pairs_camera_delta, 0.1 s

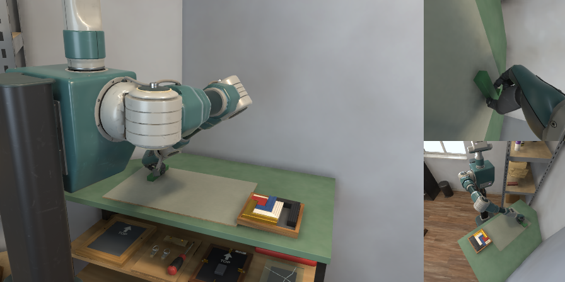R -208 114 1331, 19 55 82, -94 -13 31, 9, tips 16 30 124, 15 65 125, 6 44 66, -10 41 58, -21 40 53. Base. Camera 1428, 3 -94 -33

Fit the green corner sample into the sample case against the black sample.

position x=+0 y=-3 z=-1 grip=-9 thumb thumb_x=+2 thumb_y=+15 thumb_z=-5 index index_x=+2 index_y=-15 index_z=-4 middle middle_x=+0 middle_y=+0 middle_z=-2 ring ring_x=+0 ring_y=+0 ring_z=-1 little little_x=+0 little_y=+1 little_z=-1 | base forward=+0 left=+0 turn_left=+0.0
